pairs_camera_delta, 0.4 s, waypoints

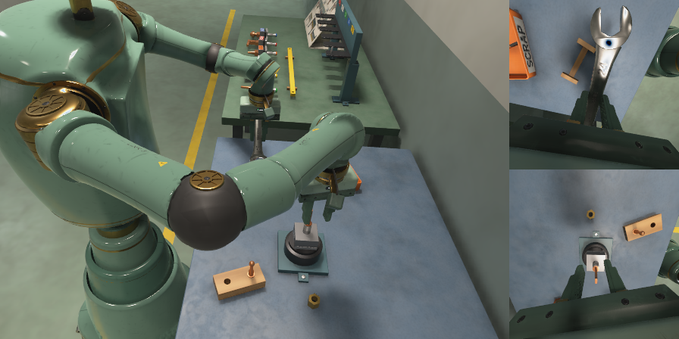R 130 97 746, -4 75 66, -98 11 -19, 36. L 10 -98 1059, -5 75 66, -100 -4 -3, 23. Base. Camera 740, 5 -75 -65

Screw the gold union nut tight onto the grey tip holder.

R: position x=+2 y=+120 z=+3 rotation rx=+1.3 ry=-21.9 rz=-19.9 grip=+7 | L: position x=+0 y=-1 z=-1 grip=-23 | base forward=+0 left=+0 turn_left=+0.0
